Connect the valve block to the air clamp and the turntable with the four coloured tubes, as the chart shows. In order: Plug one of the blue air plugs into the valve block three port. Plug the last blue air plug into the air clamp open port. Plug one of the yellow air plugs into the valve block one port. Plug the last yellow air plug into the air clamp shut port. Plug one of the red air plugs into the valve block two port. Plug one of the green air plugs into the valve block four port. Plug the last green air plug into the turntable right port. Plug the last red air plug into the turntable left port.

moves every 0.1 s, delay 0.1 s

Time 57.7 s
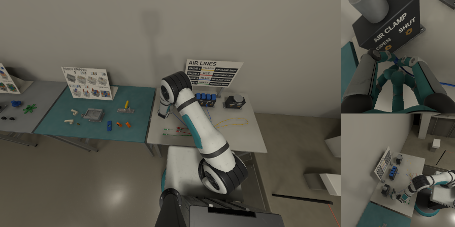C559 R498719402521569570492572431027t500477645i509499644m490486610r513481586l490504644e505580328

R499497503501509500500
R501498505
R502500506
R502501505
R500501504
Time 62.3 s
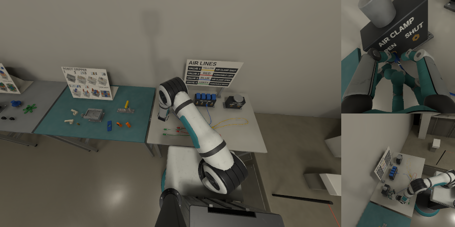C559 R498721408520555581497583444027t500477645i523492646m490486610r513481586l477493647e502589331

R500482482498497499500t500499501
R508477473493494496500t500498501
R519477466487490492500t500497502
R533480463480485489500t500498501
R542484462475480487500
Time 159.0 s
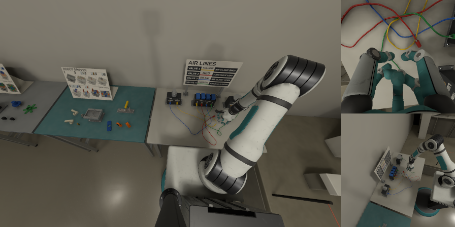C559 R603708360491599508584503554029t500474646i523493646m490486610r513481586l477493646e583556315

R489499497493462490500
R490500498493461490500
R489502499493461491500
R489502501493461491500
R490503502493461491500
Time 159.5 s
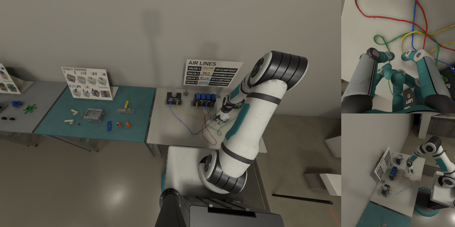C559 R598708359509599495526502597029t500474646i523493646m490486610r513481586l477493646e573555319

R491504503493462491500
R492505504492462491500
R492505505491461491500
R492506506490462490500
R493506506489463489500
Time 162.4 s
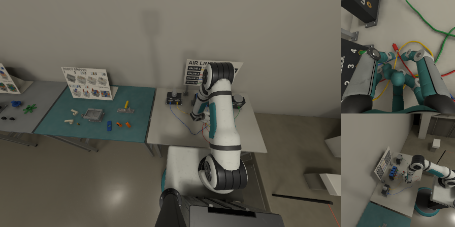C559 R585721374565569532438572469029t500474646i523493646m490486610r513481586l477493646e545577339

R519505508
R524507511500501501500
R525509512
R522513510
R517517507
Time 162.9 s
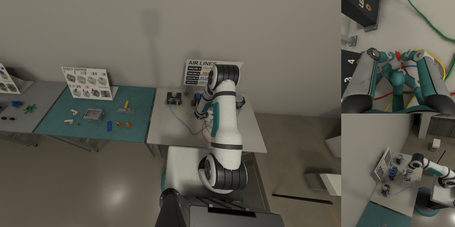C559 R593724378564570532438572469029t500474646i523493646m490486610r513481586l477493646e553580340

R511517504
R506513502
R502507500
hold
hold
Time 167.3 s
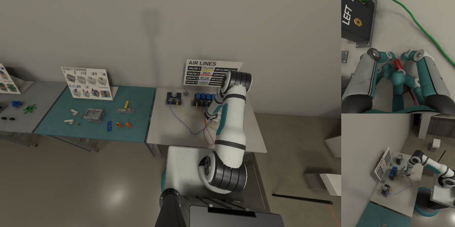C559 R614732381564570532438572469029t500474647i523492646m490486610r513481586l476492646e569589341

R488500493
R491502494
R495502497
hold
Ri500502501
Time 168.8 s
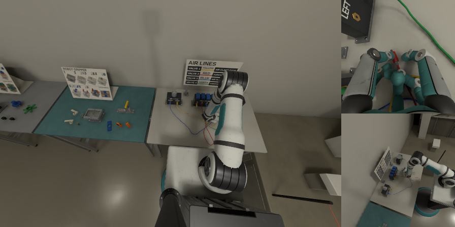C559 R610732379564569532438572470029t500473647i524493645m490486610r513481586l477491646e566588342

Ri499500502l500501501
hold
Ri499502500l500501500
Ri493503500l507503500
Ri491504498l509503499
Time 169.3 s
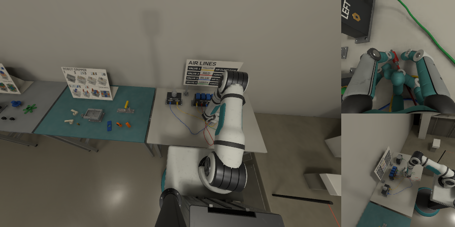C559 R610732379564569532438572470029t500473647i523492647m490486610r513481586l477492647e566588342

Ri491504498l509503498
Ri490505496l511504496
Ri490506496l511505495
Ri490507495l511506494
Rt500501499i490507494l511506493
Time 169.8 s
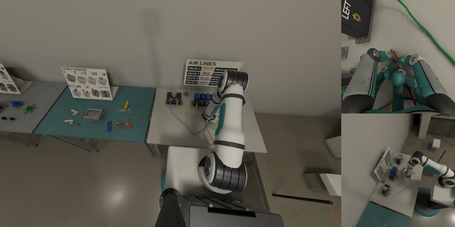C559 R610732379564569532438572470029t500473647i511496644m490486610r513481586l490497644e566588342

Rt500502498i488507492l512506492
Rt500503498l512505492
Rl512504492
hold
hold
Ri487504492
Rl513503492
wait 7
R500493498
R500485498
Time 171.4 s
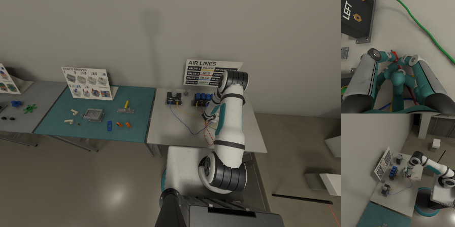C559 R610732379565569532438572470027t500476645i511497645m490486610r513481586l490498644e565588342

R503477500494498501500
R506474500486495503500
R510478499483493506500
R514484499484493509500
R516489500487492511500
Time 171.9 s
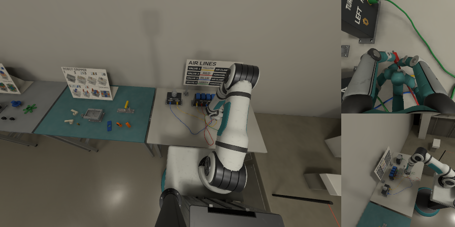C559 R612722378559577524437563454027t500477645i511501644m490486610r513481586l490500644e568576336

R515492499490491511500
R515494498493490511500
R515494498496489512500
R515495497499487511500
R516496497502486511500
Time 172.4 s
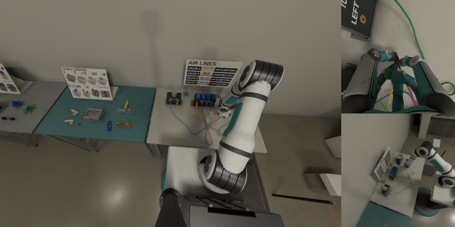C559 R619718378538591519436540434027t500477645i511501644m490486610r513481586l490500644e578569328

R516498497504485510500
R515498498505485508500
R514498497506486507500
R515499497508485506500
R517499498511484504500
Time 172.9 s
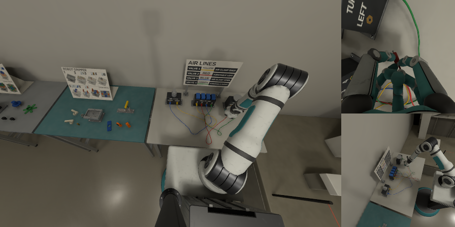C559 R626717378516593532450536421027t500477645i511501644m490486610r513481586l490500644e590568320

R518499499513484501500
R518499499515485498500
R517500501516487495500
R517501504516488491500
R515503509515489489500
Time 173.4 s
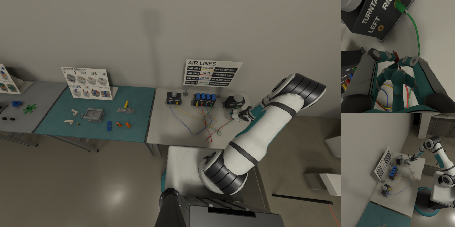C559 R635717379504583556472555421027t500477645i511501644m490486610r513481586l490500644e602573314

R512504516512491490500
R507505519508494493500
R503505519504496496500
R500504514502498498500
hold
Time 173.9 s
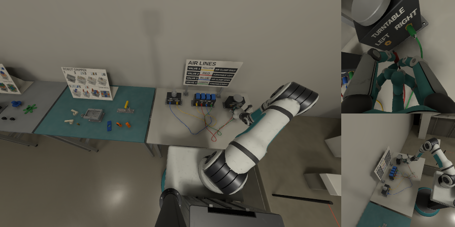C559 R641720387505570571493571430027t500477645i511501644m490486610r513481586l490500644e607582315

R499499500
hold
hold
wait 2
R498499500
R497499500
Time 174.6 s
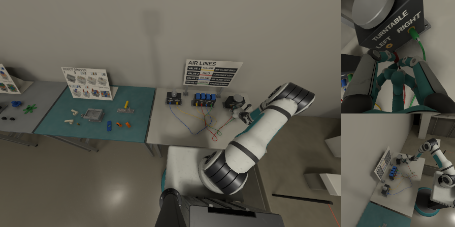C559 R641720389506570571493572430027t500477645i511501644m490486610r513481586l490500644e607583316

hold
hold
hold
R501497500501497499500
R503495501501495499500
R503496503500496500500
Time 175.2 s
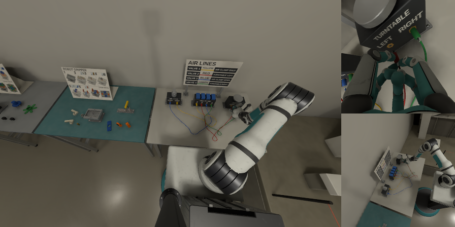C559 R641720390505569572495572431027t500477645i511501644m490486610r513481586l490500644e607583316

R501497505
R499499506
R499500506
R498502504
R497503503
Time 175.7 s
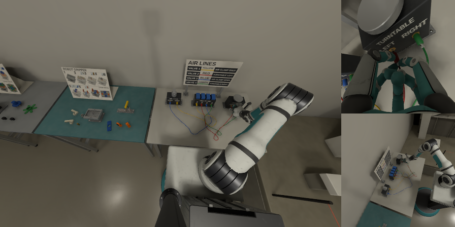C559 R642719393502570572498572430027t500477645i511501644m490486610r513481586l490500644e607584316

R497503502
R498503502501500500500
R499501503502500500500
R501499503505500500500
R501498504509500499500
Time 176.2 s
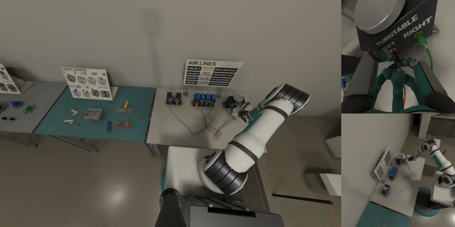C559 R641721394502569572497572431027t500477645i511502644m490486610r513481586l490500644e607587317

R501498504512500499500
R501498505510500500500
R501497507507500500500
R501496508
R501496509
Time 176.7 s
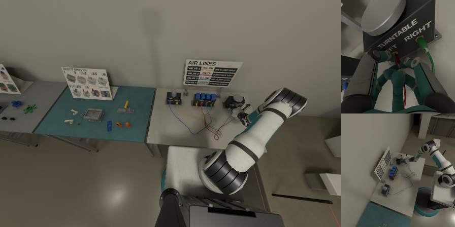C559 R641721397502557582498582443027t500477645i510506643m490486610r513481586l490505643e610592317

R501495509
R501495509
hold
hold
hold
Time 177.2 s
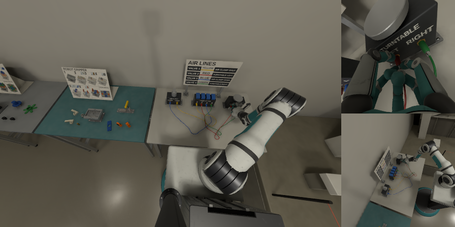C559 R642720398502557582498582443027t500477645i510508642m490486610r513481586l490507642e609592318

Ri488493495
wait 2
R500500501
R499503497
R499503494
R499501493
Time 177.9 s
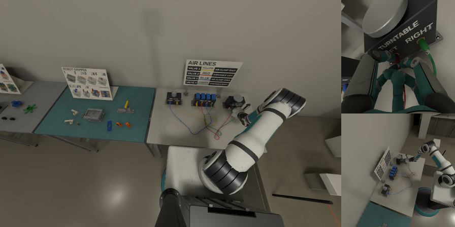C559 R642721397502556583498583444027t500477645i510504643m490486610r513481586l490502643e610592317

R499499494
Ri487501492l513502492
Ri487503492
R499499497l513504492
Ri505498500l495498500
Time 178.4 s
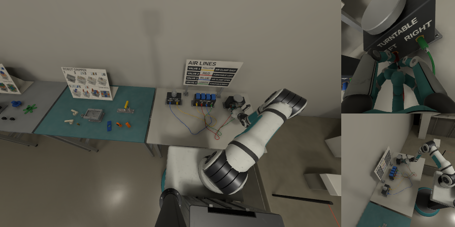C559 R641721395502556583498583444027t500477645i510502644m490486610r513481586l491499644e610592316

Ri507497501l493498501
Ri506497500l493498500
Ri506496500l493497500
Ri506495500l494497500
Ri508494502l492496502
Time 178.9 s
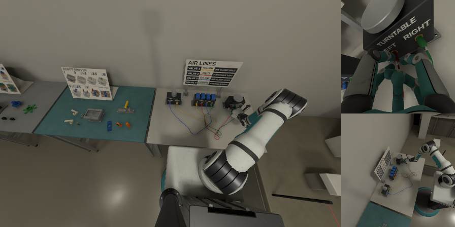C559 R641721395502556583498583444027t500477645i517498644m490486610r513481586l483496644e610592317

hold
Ri503497502l497498502
hold
hold
R499491492
R498483485t500499500
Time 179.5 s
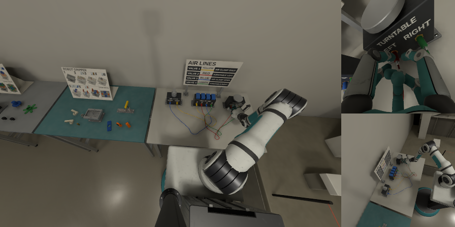C559 R641721395502556583498583444027t500477645i523492646m490486610r513481586l477493646e610592317

R498474477t500498501
R497469472t500497502
R497465468
R497465466
R496466465
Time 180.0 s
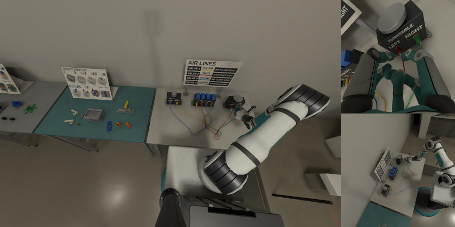C559 R640708383503556583498583444029t500474646i523492646m490486610r513481586l477493646e610577308

R496468466
R497472471
R497477476
R498482481
R499487486
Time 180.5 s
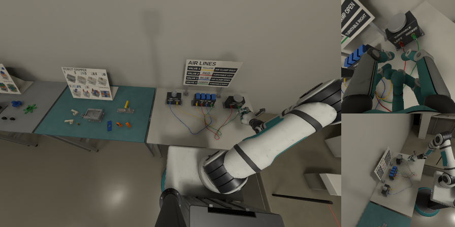C559 R639692367503556583498583444029t500473647i523492646m490486610r513481586l477493646e607562296

R499493492
R499497497
hold
hold
hold
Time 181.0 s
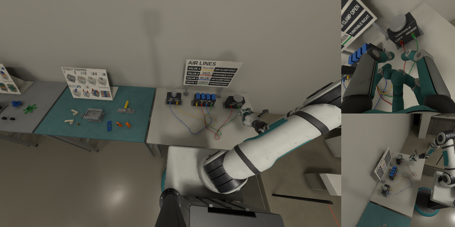C559 R639689363502556583498583444029t500473647i523492646m490486610r513481586l477493646e606558293

hold
hold
hold
hold
hold
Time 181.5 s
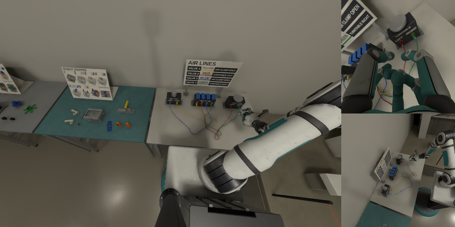C559 R639689363502556583498583444029t500473647i523492646m490486610r513481586l477493646e606558293

done
